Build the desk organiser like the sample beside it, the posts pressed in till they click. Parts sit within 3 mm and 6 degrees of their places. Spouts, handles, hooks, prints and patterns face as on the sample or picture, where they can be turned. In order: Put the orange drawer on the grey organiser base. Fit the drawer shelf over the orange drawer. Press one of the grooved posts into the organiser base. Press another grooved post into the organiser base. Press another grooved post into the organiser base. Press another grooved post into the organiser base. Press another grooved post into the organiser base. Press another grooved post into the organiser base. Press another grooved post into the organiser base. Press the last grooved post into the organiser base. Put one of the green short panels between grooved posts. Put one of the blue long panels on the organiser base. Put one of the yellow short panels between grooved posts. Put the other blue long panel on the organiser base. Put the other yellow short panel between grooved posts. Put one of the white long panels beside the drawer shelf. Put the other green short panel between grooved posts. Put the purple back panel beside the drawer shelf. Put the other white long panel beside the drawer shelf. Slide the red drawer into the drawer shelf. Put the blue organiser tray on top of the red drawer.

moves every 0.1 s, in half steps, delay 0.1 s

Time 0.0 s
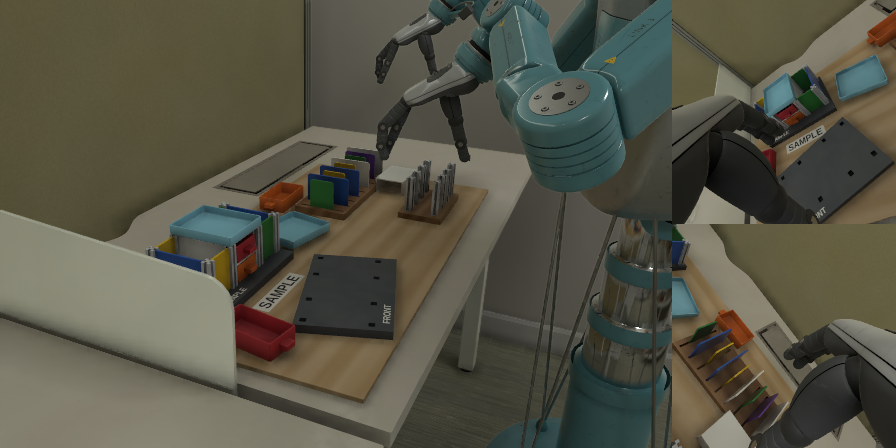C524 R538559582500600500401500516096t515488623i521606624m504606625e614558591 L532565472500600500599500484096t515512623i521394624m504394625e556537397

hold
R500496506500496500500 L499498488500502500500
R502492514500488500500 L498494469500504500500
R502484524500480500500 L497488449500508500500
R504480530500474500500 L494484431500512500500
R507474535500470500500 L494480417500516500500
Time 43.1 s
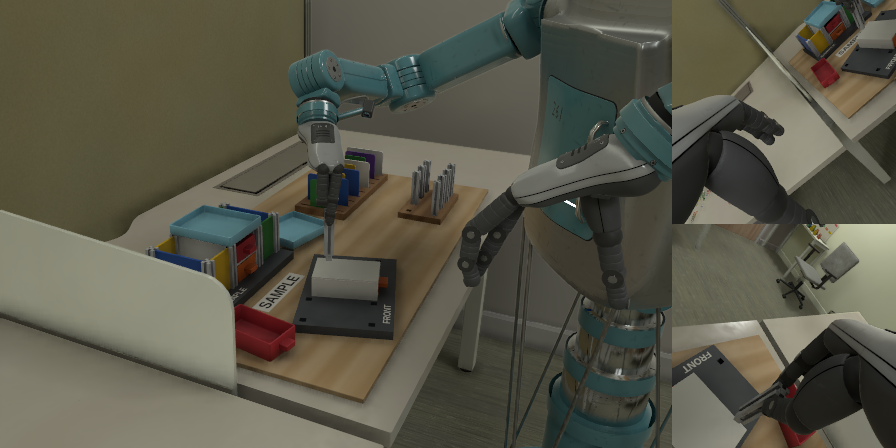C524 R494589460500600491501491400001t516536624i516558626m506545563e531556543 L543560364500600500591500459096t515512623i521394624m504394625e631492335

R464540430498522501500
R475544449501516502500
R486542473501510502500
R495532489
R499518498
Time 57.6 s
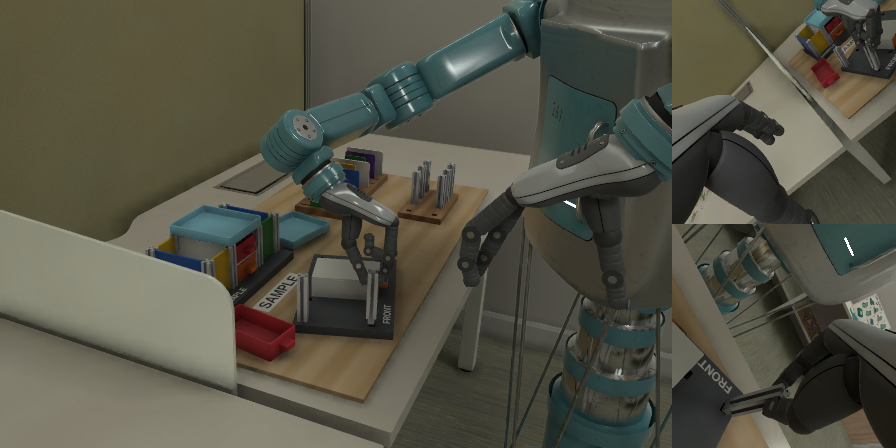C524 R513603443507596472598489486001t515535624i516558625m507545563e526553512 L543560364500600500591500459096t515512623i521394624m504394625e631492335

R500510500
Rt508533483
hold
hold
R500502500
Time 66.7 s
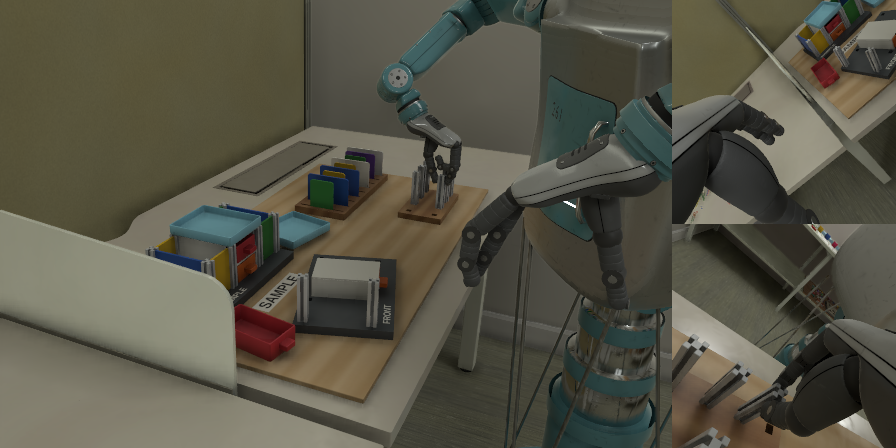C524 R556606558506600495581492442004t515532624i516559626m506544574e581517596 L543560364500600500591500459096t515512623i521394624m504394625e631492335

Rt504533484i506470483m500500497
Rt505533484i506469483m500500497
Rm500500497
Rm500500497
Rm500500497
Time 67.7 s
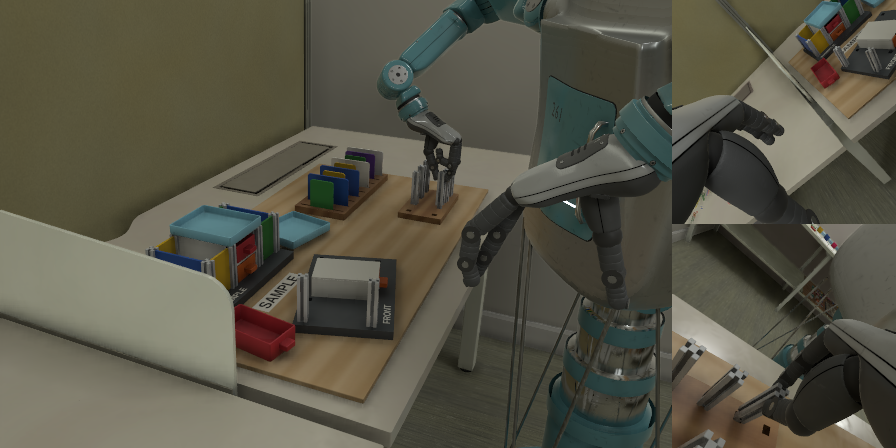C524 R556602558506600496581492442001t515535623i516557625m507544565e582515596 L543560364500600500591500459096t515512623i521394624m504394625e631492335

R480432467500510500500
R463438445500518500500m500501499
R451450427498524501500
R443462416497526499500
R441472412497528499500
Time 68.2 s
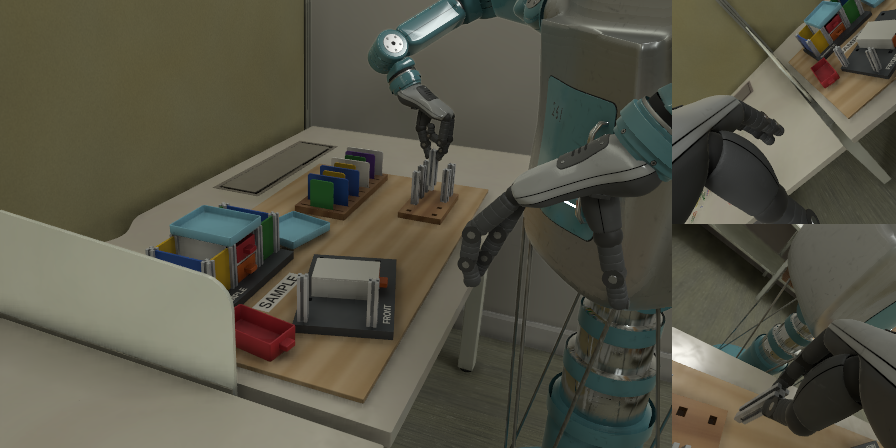C524 R547588545505600495572493431001t515535623i516557625m507545563e581515596 L543560364500600500591500459096t515512623i521394624m504394625e631492335

R438482409500530500500
R438488409500530500500e446558481
R438490409498530501500
R438492409498530501500
R440496408498530501500
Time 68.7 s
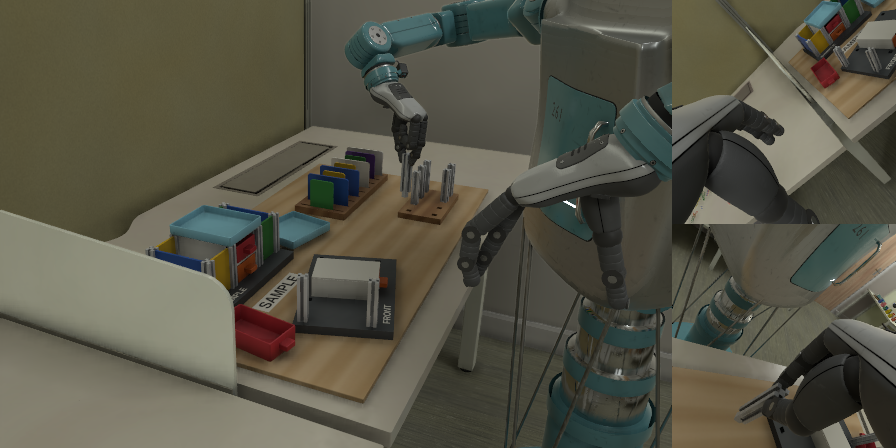C524 R531584521504600493552492415001t515535623i516557625m507545563e567530591 L543560364500600500591500459096t515512623i521394624m504394625e631492335

R440498408498530501500
R438500409500530500500
R438502409500530500500
R438502409498530501500
R439502411498530501500
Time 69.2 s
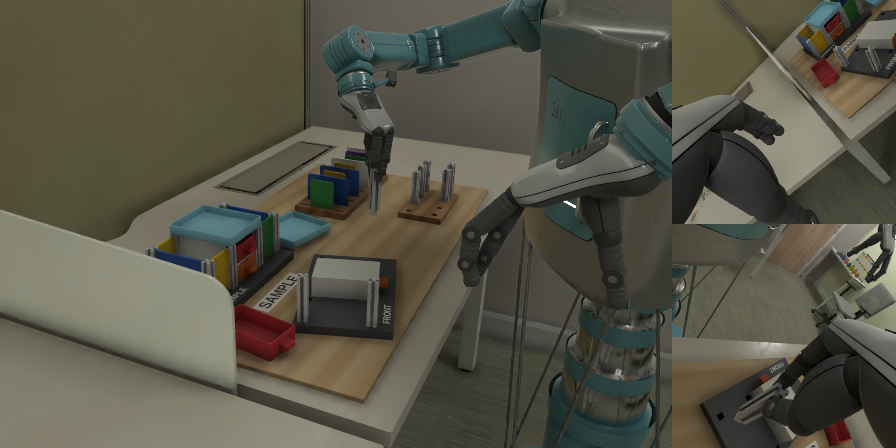C524 R515583497502600492528492404001t515535623i516557625m507545563e550543579 L543560364500600500591500459096t515512623i521394624m504394625e631492335

R439504411499530503500e446516438
R438506409499530503500
R438510409498530501500
R438514409500530500500
R440524412501528502500
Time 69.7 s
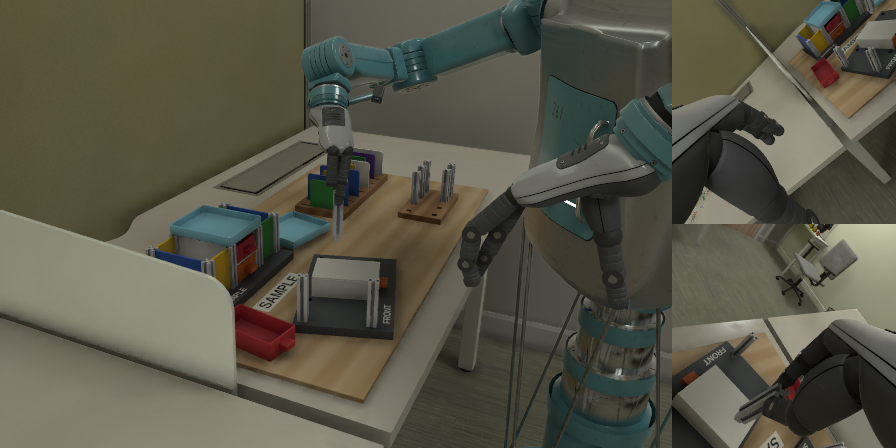C524 R497585470500600492499492400001t515535623i516557625m507545563e534549557 L543560364500600500591500459096t515512623i521394624m504394625e631492335

R446534421499526503500
R466552450499518503500
R486564483
R498560501
R501542504
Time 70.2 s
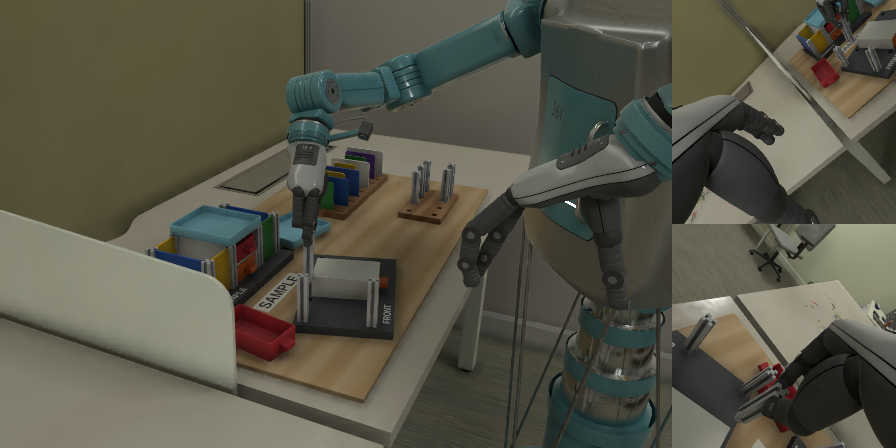C524 R489596459498600492486492401001t515535623i516557625m507545563e531554546 L543560364500600500591500459096t515512623i521394624m504394625e631492335

R499520503
R500508500
hold
hold
R499502503499500498500
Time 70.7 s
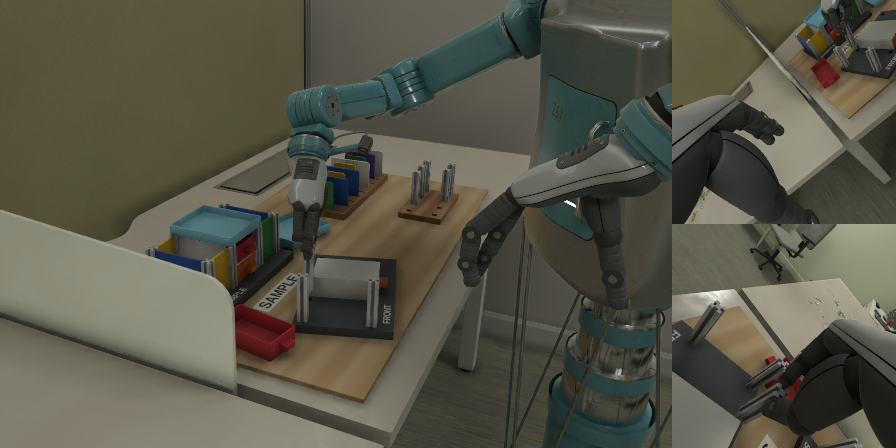C524 R489600459497600492486492401001t515535623i516557625m507545563e532556545 L543560364500600500591500459096t515512623i521394624m504394625e631492335

R499506506501500497500
R500508507501500497500
R501508504501500497500
R499506503
Rt506532484
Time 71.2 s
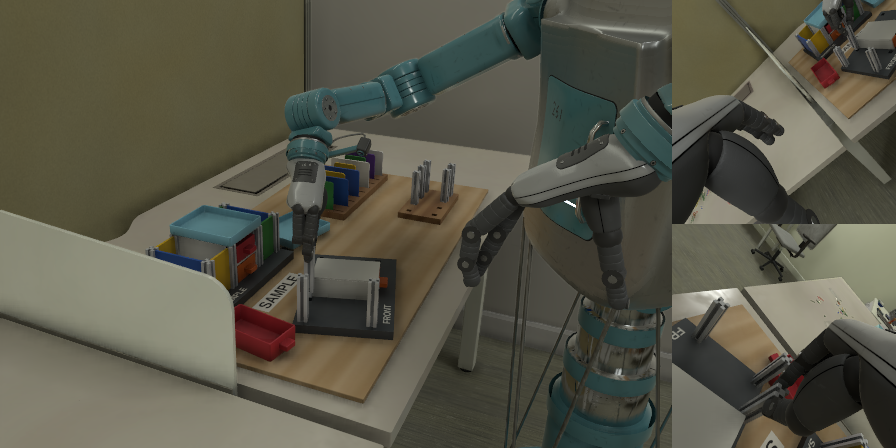C524 R489602460500600492486492401001t515535623i516557625m507545563e532557546 L543560364500600500591500459096t515512623i521394624m504394625e631492335

R500502500
R500504500
R500508500
R500512500
hold
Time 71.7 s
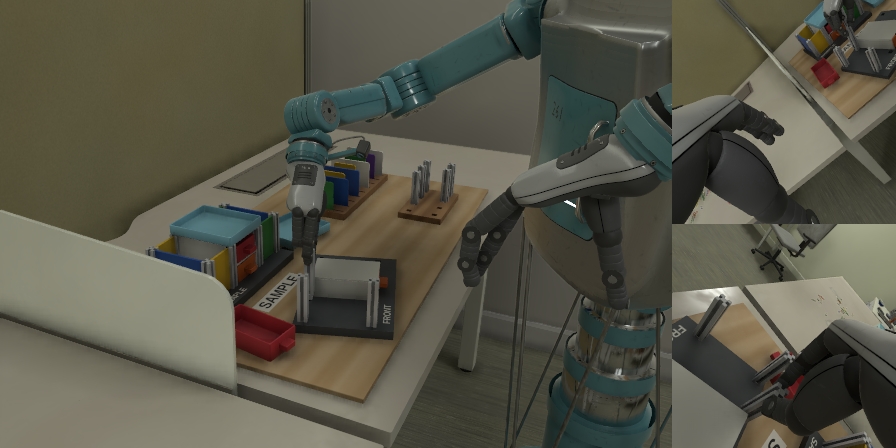C524 R489603460500600492486492401001t516535623i516557625m507545563e533557545 L543560364500600500591500459096t515512623i521394624m504394625e631492335

R500504500
hold
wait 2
R500504500
R500510500
R500512500
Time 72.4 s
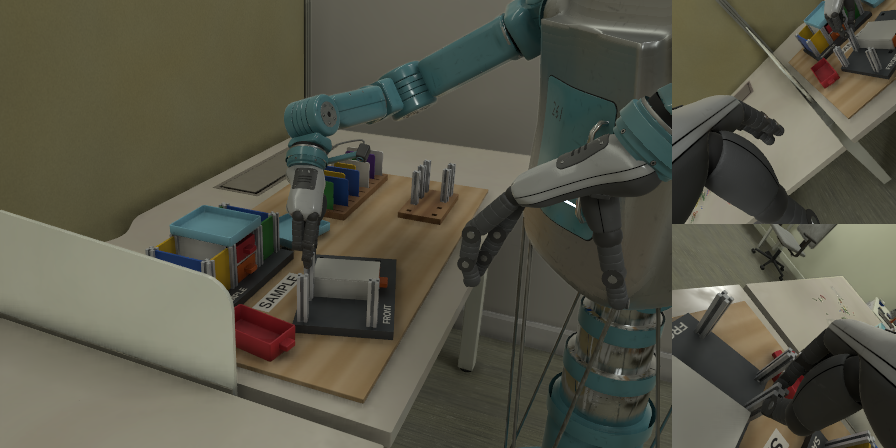C524 R489605460500600492486492401001t516535623i516557625m507545563e533558545 L543560364500600500591500459096t515512623i521394624m504394625e631492335

R500512500
R501514502
R501518502
R501522502
R502528503
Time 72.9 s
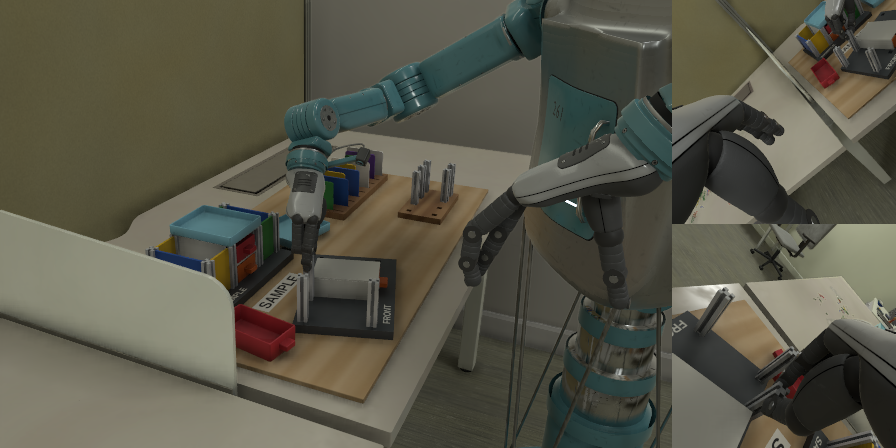C524 R489606460499600491486491401001t516536623i516557625m507545563e533558545 L543560364500600500591500459096t515512623i521394624m504394625e631492335

R502532503t503531485
R502534503
R502534503
R497502499500500500500
hold
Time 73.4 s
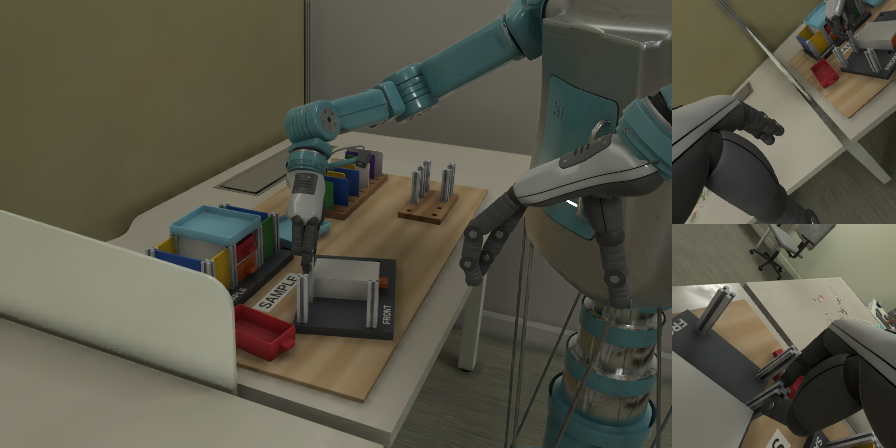C524 R489606460499600491486491401001t516535623i516557625m507545563e533559545 L544560364500600500591500459096t515512623i521394624m504394625e631492335

hold
hold
hold
hold
R500500500
hold
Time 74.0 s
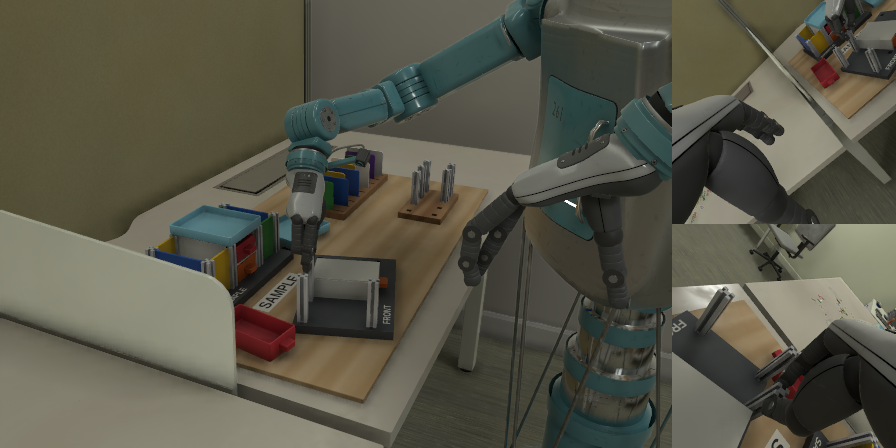C524 R489606460499600491486490401001t516535623i516557625m507545563e533559545 L543560364500600500591500459096t515512623i521394624m504394625e631492335

R497502499
hold
R500500500
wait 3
Rt503524490i505475489
Rt501509497i502491497
Rt500499500i500501500
Rt500499500
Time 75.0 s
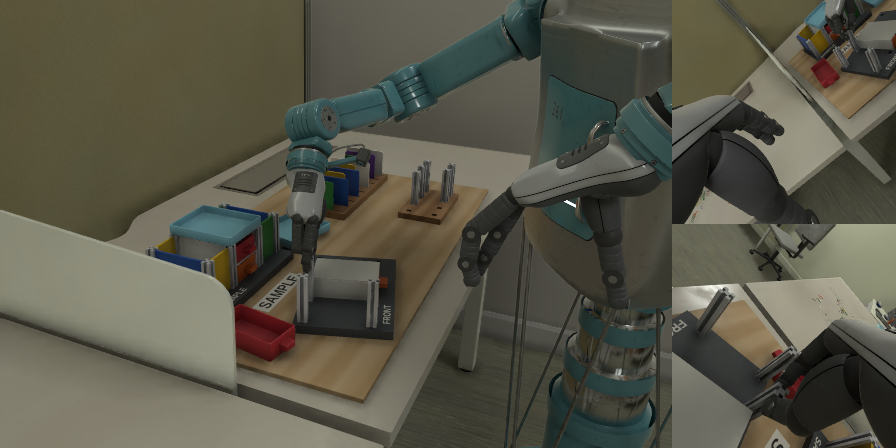C524 R489606460499600491486491401002t516535623i516558625m507545563e534559545 L543560364500600500591500459096t515512623i521394624m504394625e631492335

Rt500499500i500501500
Rt500498500i500502500
Rt500496500i499505500m500500502
Rt499495500i499506499m500501504
Ri499504500m500499507
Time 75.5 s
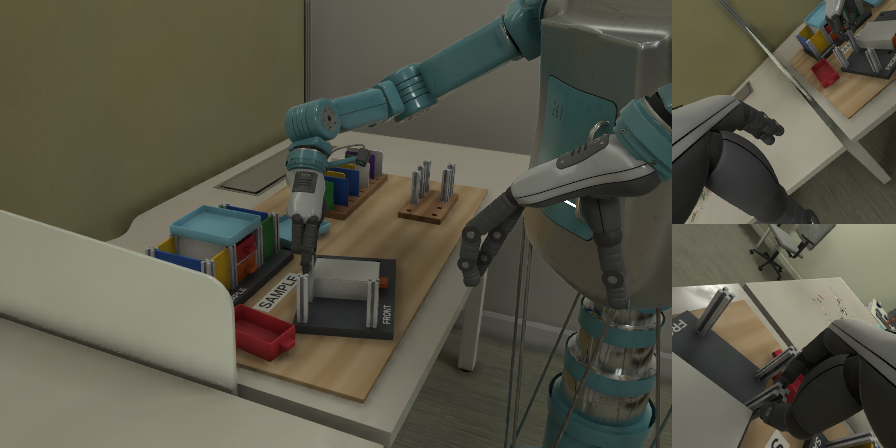C524 R489606460499600491486491401010t516529624i515564625m507545565e534559545 L543560364500600500591500459096t515512623i521394624m504394625e631492335

Rm500499504
R500496500t500500501m500498505
R500482500m500499504
R499466503
R508452519500494500500m499500502
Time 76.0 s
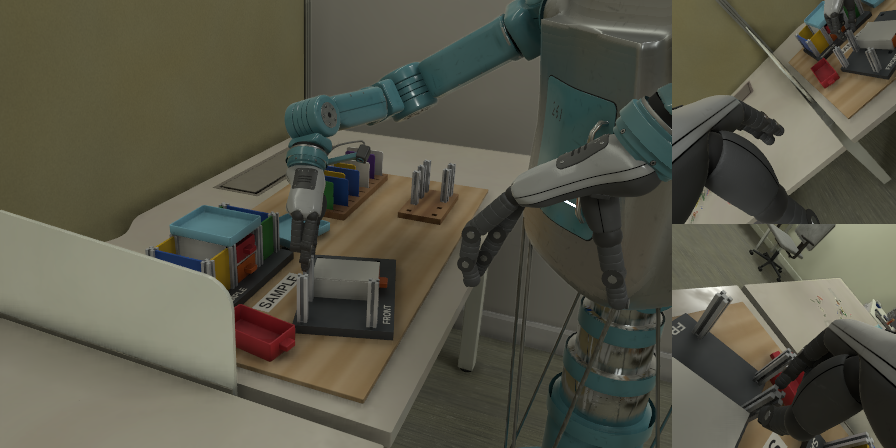C524 R489603460498600491486491401012t515528624i515566625m507543572e533558545 L543560364500600500591500459096t515512623i521394624m504394625e631492335

R520446540500484500500m499501502
R533454567502476499500
R543468585502470499500
R548480593501466497500
R551486596499464498500
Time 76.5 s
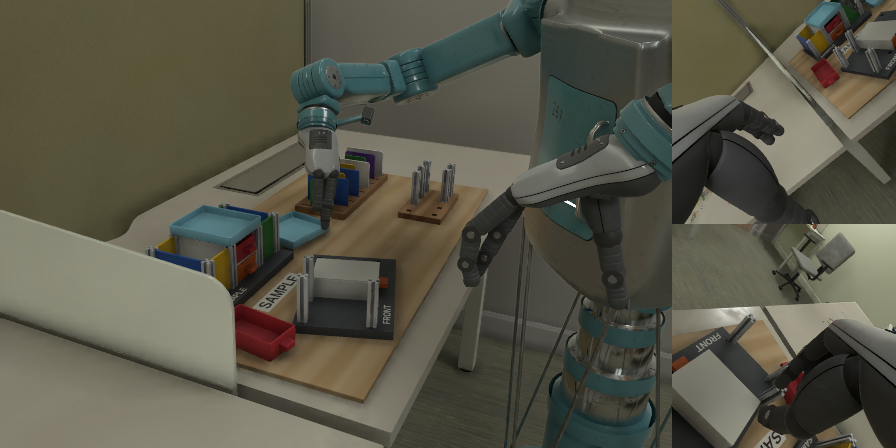C524 R496592475500600491504491400012t515528625i515566625m506544574e536553556 L543560364500600500591500459096t515512623i521394624m504394625e631492335

R552490598500464500500
R550494599502464499500
R550496599501464497500
R551498596501464497500
R552500598502464499500
